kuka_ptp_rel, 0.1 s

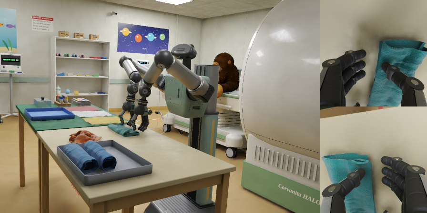R joints 124 35 -116 136 -67 5 3, 413 -143 835, 17 2 -99, -98 -9 -17, 31, tips 0 -25 145, 23 23 147, 0 23 147, -23 23 146. L joints 123 11 -110 127 -65 9 35, 395 22 836, 16 1 -99, 97 19 16, 30, tips 0 25 145, 23 -23 147, 0 -23 147, -23 -23 146. Torso joints 573. Base. Camera 1068 1606 1233, -45 -88 -15, -89 45 5

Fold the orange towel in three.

R: PTP_REL {A1 0.04, A2 0.16, A3 0.18, A4 0.00, A5 -0.07, A6 0.98, A7 -0.06}
R: GRIP(31.3)
L: PTP_REL {A1 -0.04, A2 0.68, A3 0.20, A4 0.44, A5 0.17, A6 0.76, A7 -0.72}
L: GRIP(30.7)
